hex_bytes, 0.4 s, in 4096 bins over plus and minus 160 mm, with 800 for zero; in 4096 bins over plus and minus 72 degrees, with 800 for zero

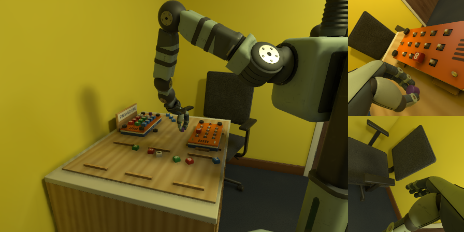R 606 189 1073, 0 100 0, -13 0 99, 81, tips 13 -10 103, 18 89 104, 3 90 105, -11 90 102. L 40 362 856, 0 100 1, -61 1 -79, 12, tips 13 -25 104, 20 -49 105, 5 -51 105, -9 -36 47. Base. Camera 433, 0 33 94, 100 0 0

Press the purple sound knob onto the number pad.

8008008008008008000008008008008008008008008008008008008009372BF7868068056E5FEC8008008008008008008037F480A800800800800800800
